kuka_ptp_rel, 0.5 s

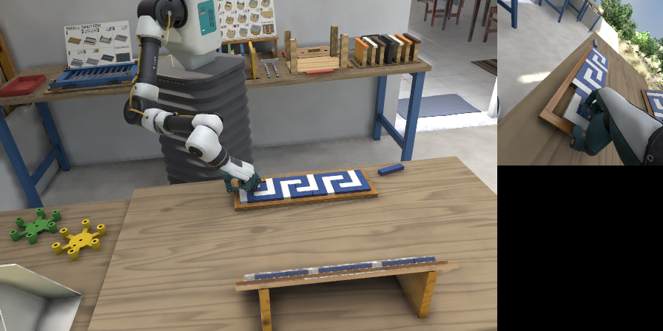R joints 4 34 94 57 -70 -39, 438 -347 841, -2 1 -100, 77 64 -1, 16, tips 17 25 107, 17 69 108, 7 44 68, -10 42 60, -22 40 54. Torso joints 423. Base. Camera 1066 -1111 1536, -53 67 -52, 81 58 -8

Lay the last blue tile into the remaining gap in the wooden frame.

PTP_REL {A1 -0.25, A2 1.57, A3 2.40, A4 0.82, A5 -0.93, A6 2.13}
GRIP(16.6)
SET_thumb({thumb_x -0.3, thumb_y 0.0, thumb_z -1.1})
SET_index({index_x 0.1, index_y -0.6, index_z -1.2})
SET_middle({middle_x 0.0, middle_y -0.4, middle_z 4.5})
SET_ring({ring_x 0.1, ring_y -2.1, ring_z 3.3})
SET_little({little_x 0.6, little_y -2.1, little_z 2.8})
